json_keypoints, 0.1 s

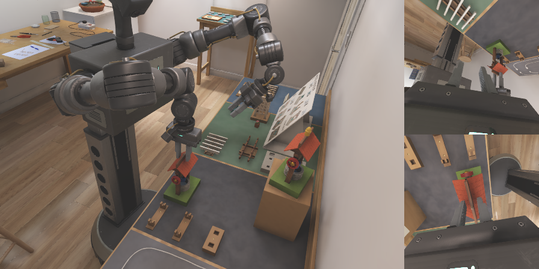R 387 -94 182, 0 0 -100, -98 -19 0, 26. L 430 172 255, -51 -42 -75, 65 -76 -1, 36. Base. Camera 809 -685 823, -41 69 -60, 83 55 6
{"right": {"points": [386.7, -94.0, 301.6, 409.2, -89.9, 181.6, 364.3, -98.3, 181.5]}, "left": {"points": [491.4, 222.6, 345.4, 448.7, 150.3, 255.2, 412.2, 193.3, 255.6]}, "base": [0.0, 0.0, 0.000]}

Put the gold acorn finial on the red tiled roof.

{"right": {"points": [387.4, -95.9, 317.4, 410.0, -91.7, 197.4, 365.0, -100.2, 197.4]}, "left": {"points": [491.3, 222.6, 345.5, 448.6, 150.2, 255.3, 412.1, 193.3, 255.7]}}
